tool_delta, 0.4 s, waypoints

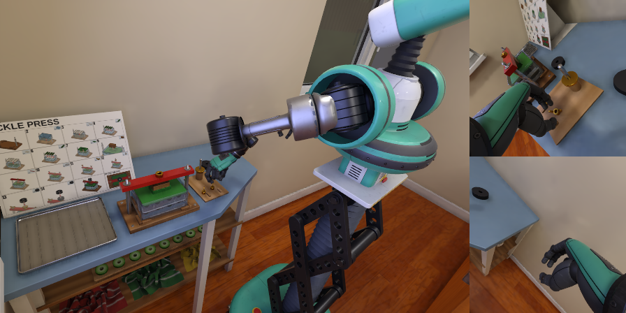R 339 565 1194, 0 100 -1, -77 0 64, 18, tips 15 30 125, 24 63 125, 6 63 126, -10 40 66, -21 39 60. L 20 659 884, 0 100 -1, 92 1 39, 25, tips 15 -27 124, 24 -67 125, 6 -67 126, -10 -40 66, -21 -39 60. Base. Camera 718, 8 52 85, 99 -15 0

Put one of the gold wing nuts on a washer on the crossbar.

R500500500500500500501t500499500m500501500r500500500l500500500 L500490536500500501500t500500500i500500500m501500500r500500500l500500500 B500500500
